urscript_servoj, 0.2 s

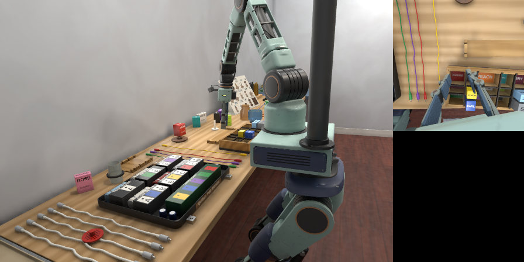R joints 41 29 -5 111 11 36 -67, 378 -319 888, 9 1 -100, 23 -97 2, 46. Torso joints 344. Base. Camera -123 894 1235, 46 -84 -28, -88 -46 -7
servoj([0.7089, 0.5147, -0.0875, 1.9411, 0.1852, 0.6357, -1.1628])
rq_move(169)
set_torso([0.344])
set_base([0.000, 0.000, 0.0000])

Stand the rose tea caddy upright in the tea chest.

servoj([0.6025, 0.4843, -0.0393, 1.9947, 0.1850, 0.6018, -1.1044])
